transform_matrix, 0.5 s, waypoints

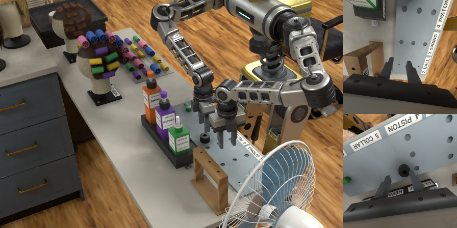R 319 58 855, 0 -1 -100, 15 99 -1, 50. L 340 259 912, 1 0 -100, -99 14 -1, 35. Base. Camera 1038 1428 1979, -32 -76 -57, -90 44 -7
right matrix: -0.989 0.151 -0.001 0.319 0.151 0.989 -0.007 0.058 0.000 -0.007 -1.000 0.855; gripper: 0.050
left matrix: -0.138 -0.990 0.006 0.340 -0.990 0.138 -0.001 0.259 0.000 -0.006 -1.000 0.912; gripper: 0.035
base: 0.000 0.000 0.000

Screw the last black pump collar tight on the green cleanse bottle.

right matrix: -1.000 0.003 0.000 0.326 0.003 1.000 -0.008 0.070 0.000 -0.008 -1.000 0.839
left matrix: -0.005 -1.000 0.001 0.317 -1.000 0.005 0.001 0.293 -0.001 -0.001 -1.000 0.877
